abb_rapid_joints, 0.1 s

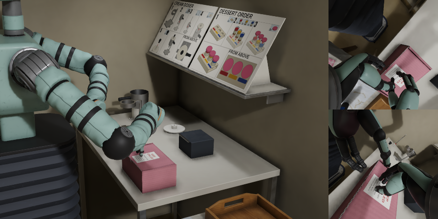R joints 33 46 -48 104 96 -70 -19, 384 -120 112, 0 0 -100, 10 100 0, 16, tips 13 25 105, 18 53 105, 3 54 105. L joints 77 -2 -95 95 77 -106 -29, 330 -116 143, 91 -3 -42, 42 -1 91, 49, tips 12 -8 105, 17 -70 106, 3 -70 105. Torso joints 377. Base. Camera -151 -1417 765, 41 85 -33, 90 -44 1
T_ROB_R: MoveAbsJ [33.5,46.2,-48.0,104.1,95.9,-70.2,-19.1], vmax, fine, tool0;
T_ROB_R: g_MoveTo 15.6;
T_ROB_R: Set_thumb [12.8,25.2,104.6];
T_ROB_R: Set_index [17.7,53.3,105.1];
T_ROB_R: Set_middle [3.5,53.7,105.4];
T_ROB_L: MoveAbsJ [76.9,-1.7,-94.6,94.7,77.5,-106.2,-29.0], vmax, fine, tool0;
T_ROB_L: g_MoveTo 49.4;
T_ROB_L: Set_thumb [12.4,-8.4,104.9];
T_ROB_L: Set_index [17.5,-70.2,105.7];
T_ROB_L: Set_middle [3.4,-70.5,105.4];
Set_torso [377.2];
Set_base [0.0,0.0,0.0];

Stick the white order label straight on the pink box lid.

T_ROB_R: MoveAbsJ [35.0,47.9,-47.7,106.4,97.6,-71.4,-16.7], vmax, fine, tool0;
T_ROB_R: g_MoveTo 23.0;
T_ROB_R: Set_thumb [12.8,19.7,104.6];
T_ROB_R: Set_index [17.7,59.3,105.1];
T_ROB_R: Set_middle [3.4,59.2,105.4];
T_ROB_L: MoveAbsJ [78.4,1.2,-94.1,99.9,79.7,-108.2,-26.3], vmax, fine, tool0;
T_ROB_L: Set_thumb [12.4,-8.3,104.9];
T_ROB_L: Set_index [17.4,-70.4,105.7];
T_ROB_L: Set_middle [3.3,-70.6,105.3];
Set_base [0.0,0.1,0.0];
